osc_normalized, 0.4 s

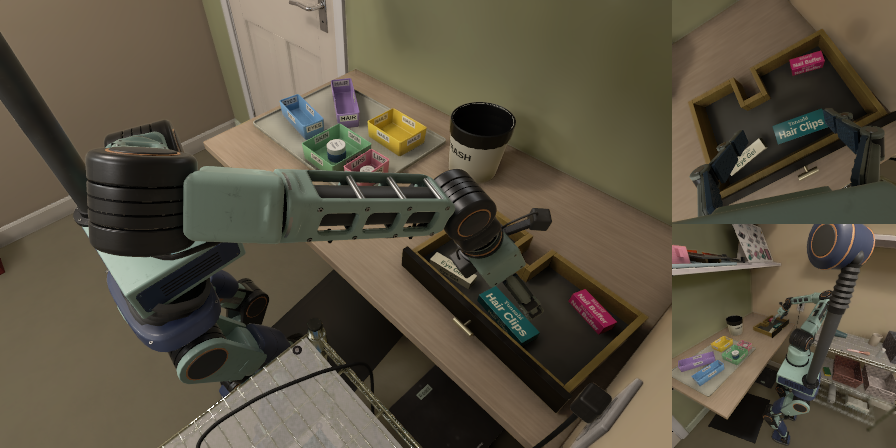R 388 -500 96, 47 -16 -87, -34 -94 -1, 124. Base. Camera -81 -650 712, 41 54 -73, 75 -65 -7

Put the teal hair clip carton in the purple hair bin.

[-0.028, -0.135, -0.126, 0.004, 0.000, 0.123, -0.80, 0.000, 0.000, 0.000]
